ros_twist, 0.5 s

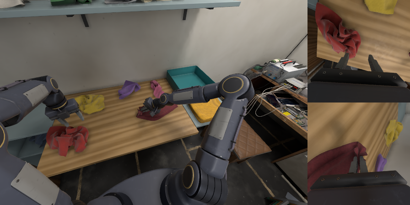R 540 -88 819, 41 58 -70, 40 57 71, 7. L 467 277 940, 0 0 -100, 25 -97 0, 60. Base. Camera 50 -22 1422, 65 -19 -73, -28 -96 0

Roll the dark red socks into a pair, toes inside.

right_twist: {linear: {x: -0.019, y: -0.035, z: -0.010}, angular: {x: 0.06, y: -0.02, z: 0.00}}
right_gripper: {position: 0.006}
left_twist: {linear: {x: 0.000, y: 0.000, z: 0.000}, angular: {x: 0.00, y: 0.00, z: 0.00}}
left_gripper: {position: 0.060}
cmd_vel: {linear: {x: 0.000, y: 0.000}, angular: {z: 0.000}}
